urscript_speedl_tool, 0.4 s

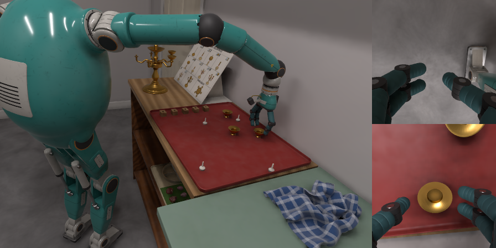R 340 442 839, 2 100 1, -32 0 95, 59, tips 0 -39 146, 12 37 147, -12 37 147. L -698 886 1194, 0 100 1, 90 0 -43, 20, tips 0 19 146, 12 -18 147, -12 -18 147. Base. Camera 1314, 4 48 88, 100 -8 0

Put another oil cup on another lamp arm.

speedl(in_tool([0.000, 0.001, 0.032, 0.00, 0.00, 0.00]), a=5) # right
rq_move(135) # right
set_thumb([0.000, 0.000, 0.000]) # right
set_index([0.000, 0.000, 0.000]) # right
set_middle([0.000, 0.000, 0.000]) # right
speedl(in_tool([0.000, 0.000, 0.000, 0.00, 0.00, 0.00]), a=5) # left
rq_move(214) # left
set_thumb([0.000, 0.000, 0.000]) # left
set_index([0.000, 0.000, 0.000]) # left
set_middle([0.000, 0.000, 0.000]) # left
set_base([0.000, 0.000, 0.000])
